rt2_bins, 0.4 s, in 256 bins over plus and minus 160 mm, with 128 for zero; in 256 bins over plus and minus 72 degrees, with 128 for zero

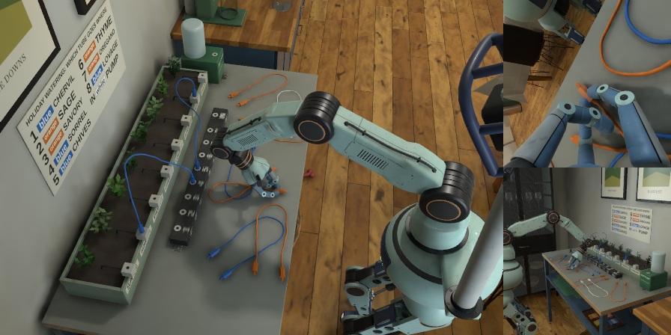R 413 -146 839, -67 0 -75, 75 1 -67, 17, tips 0 27 104, 11 2 144, -11 2 144. Base. Camera 342 780 2072, 11 -63 -77, -98 -17 1

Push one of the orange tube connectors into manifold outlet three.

0 128 128 133 128 127 128 251 128 128 128 128 128 128 128 128 128 128 128 128
